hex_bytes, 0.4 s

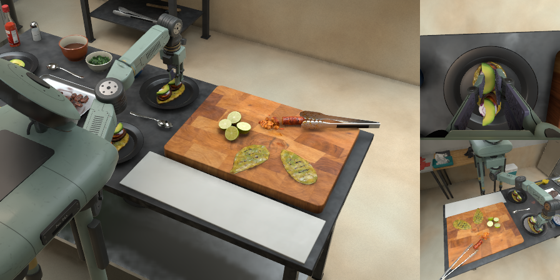R -125 1173 1713, 4 99 12, 87 2 -49, 20. Base. Camera 1228, 1 66 75, 100 -1 0

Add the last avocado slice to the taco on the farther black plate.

800800800800800800C5B800800800
